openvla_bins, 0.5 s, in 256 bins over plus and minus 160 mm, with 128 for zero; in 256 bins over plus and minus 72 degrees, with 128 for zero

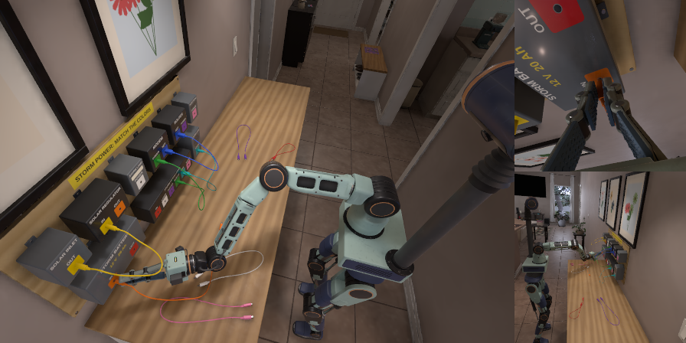R -409 339 798, -94 13 -30, -9 77 63, 10. Base. Camera 992, 7 -70 -71

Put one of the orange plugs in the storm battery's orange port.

116 126 129 128 128 128 0 128 128 128
